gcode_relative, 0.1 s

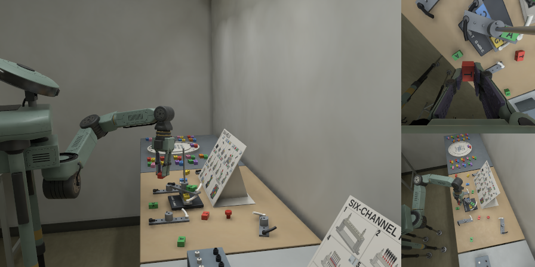R 624 41 1017, -11 -10 -99, 67 -75 0, 23. Base. Camera 252 -1384 1478, 35 91 -20, 93 -37 -2

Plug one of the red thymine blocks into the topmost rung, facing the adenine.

G91 G1 X8.4 Y9.9 Z-2.9 A-0.4 B0.2 C10.3 S0.3
